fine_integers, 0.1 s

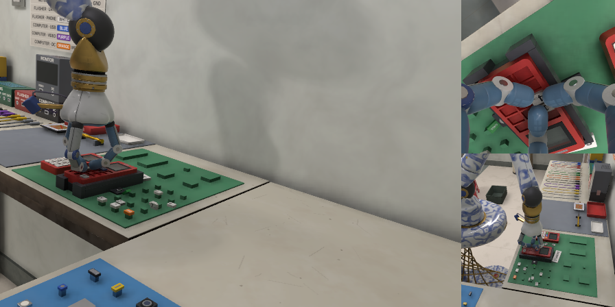R 391 -133 884, -1 -1 -100, 91 41 -1, 10, tips 0 -13 133, 11 7 133, -11 6 132. Base. Camera -83 -678 1122, 86 45 -24, 49 -86 13
39101,-13336,88446,-17007,-26367,184,1002,0,-1289,13267,1123,688,13256,-1133,631,13181,0,0,0

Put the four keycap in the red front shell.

39105,-13331,88525,-16999,-26363,191,1384,0,-1446,13266,1290,784,13273,-1334,743,13238,2,13,2
